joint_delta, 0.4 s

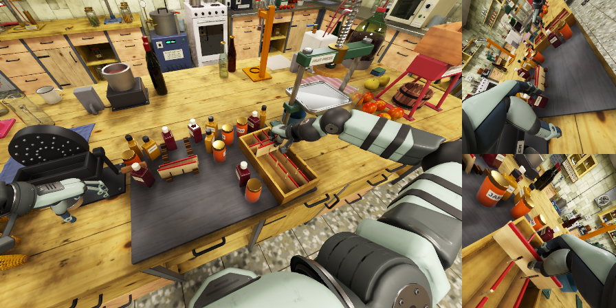R joints 130 78 47 114 46 16 -67, 503 -366 128, 11 -3 -99, 99 11 11, 0, tips 13 33 105, 20 46 106, 6 46 105, -9 35 49. L joints 163 19 -22 121 -31 -28 -68, 424 247 207, 0 0 -100, -54 84 -1, 70, tips 12 2 105, 20 -80 105, 6 -81 105, -8 -34 55. Torso joints 720. Base. Head -21 50. Camera 125 -29 629, 60 -23 -77, -36 -93 0

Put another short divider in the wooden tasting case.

R494501496499490503496499t501508498i498495498m499496499r500500500 L500500500500500500500501t500500500i500500500m500499500r500500499 B500500500 E501500
